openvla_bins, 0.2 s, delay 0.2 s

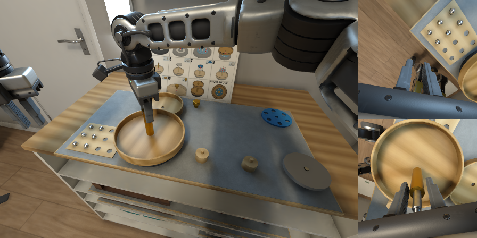R -90 -14 439, 0 75 66, -44 -59 67, 32. L -358 5 375, 0 75 66, 94 -23 26, 20. Base. Camera 422, 0 -75 -66

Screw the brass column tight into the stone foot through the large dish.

128 128 128 128 65 72 75 128 128 128 128 128 128 46 128 128 128
